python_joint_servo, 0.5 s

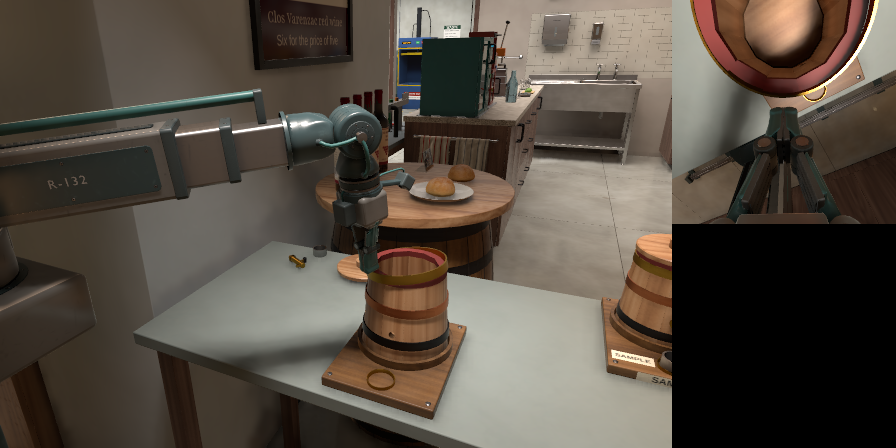R joints 52 95 52 52 4 -88 -24, 427 -453 215, 12 -6 -99, -46 -89 -1, 0. Torso joints 702. Base. Camera -225 -718 557, 84 42 -36, 44 -90 -2
arm.servo_j([0.900, 1.657, 0.052, 0.052, 0.062, -1.536, -0.424])
arm.gripper.move(0.000)
torso.move(0.702)
base.move(0.000, 0.000, 0.000)

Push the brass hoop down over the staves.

arm.servo_j([1.006, 1.656, 0.109, 0.109, 0.138, -1.666, -1.654])
